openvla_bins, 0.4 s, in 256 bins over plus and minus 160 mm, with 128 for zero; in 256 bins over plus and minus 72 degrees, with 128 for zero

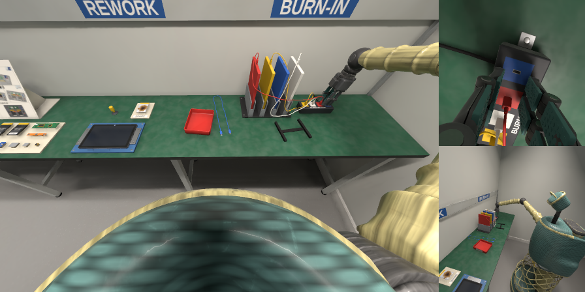R 625 -266 857, -9 58 81, 1 81 -58, 32. Base. Camera 609, 0 -58 -81

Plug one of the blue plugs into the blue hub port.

131 116 111 128 128 128 72 128 128 128
